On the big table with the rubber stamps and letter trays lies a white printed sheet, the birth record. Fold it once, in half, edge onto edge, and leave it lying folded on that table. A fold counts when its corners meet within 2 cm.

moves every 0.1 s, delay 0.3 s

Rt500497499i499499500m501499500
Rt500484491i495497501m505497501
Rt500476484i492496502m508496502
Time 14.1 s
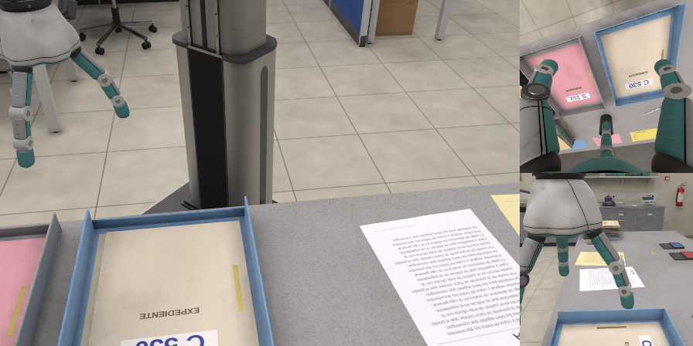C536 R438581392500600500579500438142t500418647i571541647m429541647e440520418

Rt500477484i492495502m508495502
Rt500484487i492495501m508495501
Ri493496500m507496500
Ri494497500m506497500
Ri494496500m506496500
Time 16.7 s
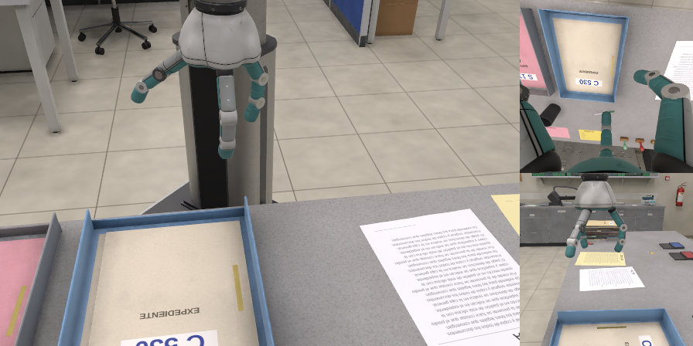C536 R497581389494600499596505472129t500388626i546526647m454526647e496520414

R563500497501488501500
R563500498501489501500
R563500498501489502500
R562499498500488502500
R563500497500488501500
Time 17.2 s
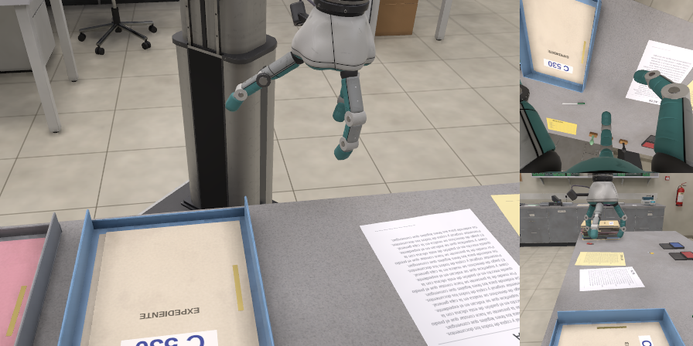C536 R529581387492600499599508492129t500388626i546526647m454526647e526520411

R562500497501488501500
R557500498501490501500
R550500498501491501500
R536499499500493501500
R523499499500495500500
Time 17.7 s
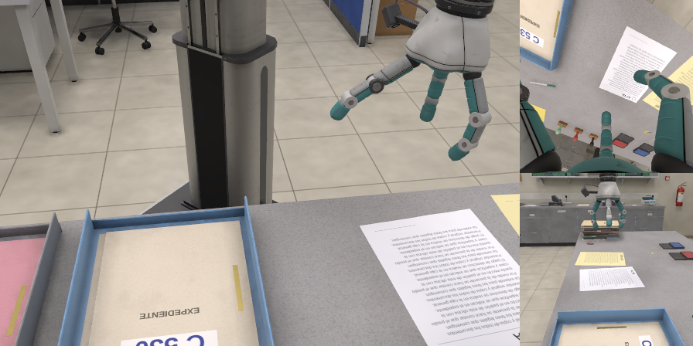C536 R560581386489599498599511513129t500388626i546526647m454526647e556520408

R510500500500498500500
R503500500
hold
hold
hold
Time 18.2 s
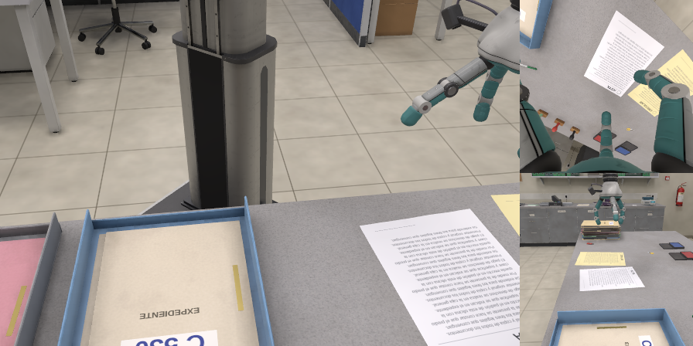C536 R574581385488599497597512521129t500388626i546526647m454526647e567520408

hold
R500501500
R500506500e500506500
R500513500e500513500
R500520500e500520500
R500526500e499523500
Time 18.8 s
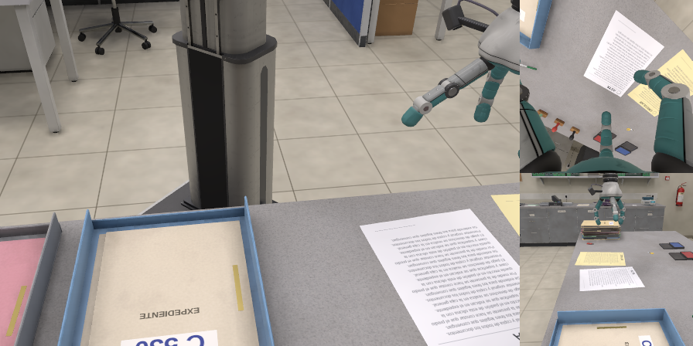C536 R574582385488599497597512521129t500388626i546526647m454526647e567521408

R500531500e498524500
R499531500e498524500
R499529500e499524500
R500530500e500524500
R500531500e500524500
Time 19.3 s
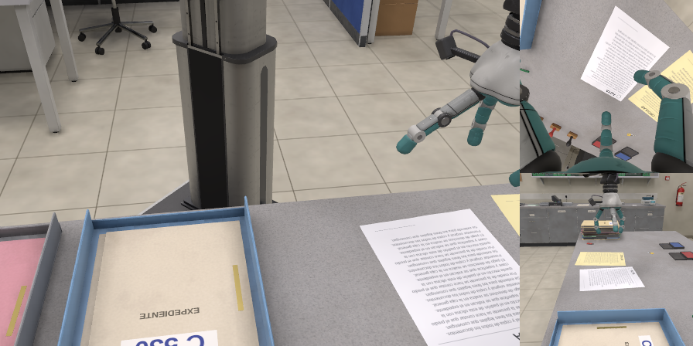C536 R574593385489599497597512521129t500388626i546526647m454526647e566532408

R500530501e500524500
R500530501e500524500
R500530500e500524500
R500530500e500524499
R500530500e500524499
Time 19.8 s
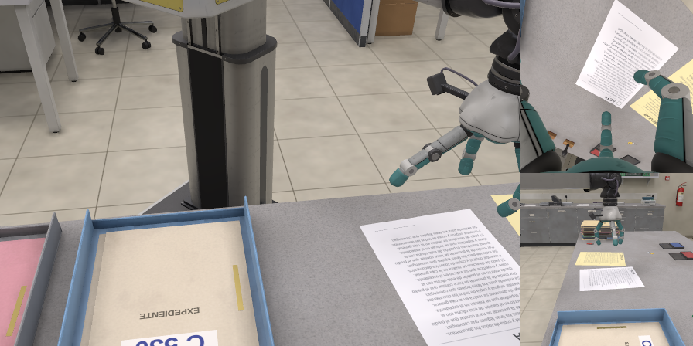C536 R574606385489599497597512521129t500388626i546526647m454526647e566545408

R500528500e500524500
R500523500e501524500
R500516500e501516500
hold
hold
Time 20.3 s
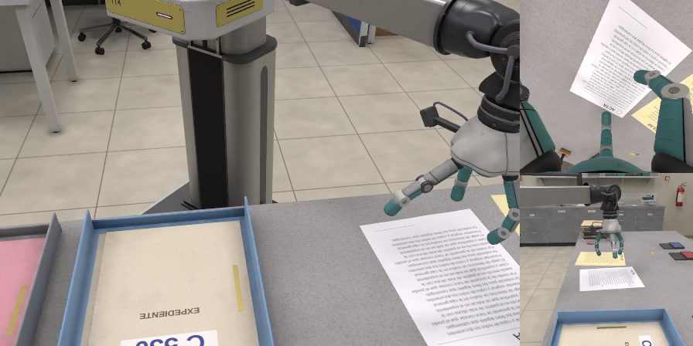C536 R574618385488599497597512521129t500388626i546526647m454526647e567557408

hold
R500502500
R500508500e500508500
R500516500e500516500
R500524500e499521500
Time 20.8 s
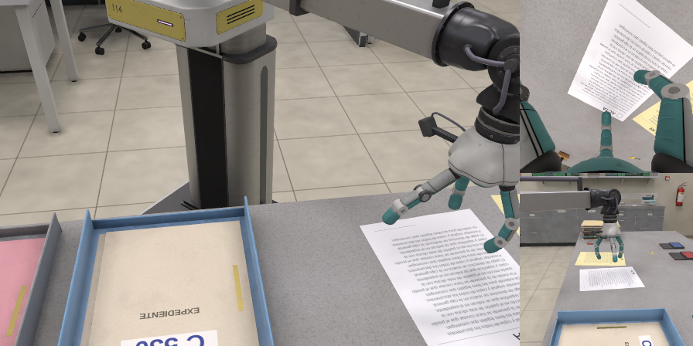C536 R574620385488599497597512521129t500388626i546526647m454526647e567559408

R499530500e498524500
R499531500e498524500
R500530500e499524500
R500530500e500524500
R500529500e500524500
